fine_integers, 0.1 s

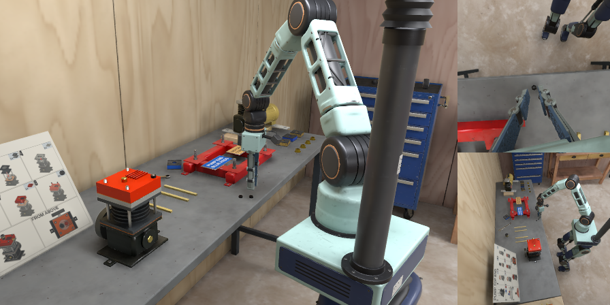R 458 -209 59, 0 0 -100, -40 92 0, 23. Base. Camera -294 757 605, 62 -70 -34, -74 -67 2
45792,-20907,5912,-6453,30707,-53,2347,0,0,0

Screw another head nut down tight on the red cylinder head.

45798,-20899,5576,-6435,30709,-74,2347,-14,-8,0
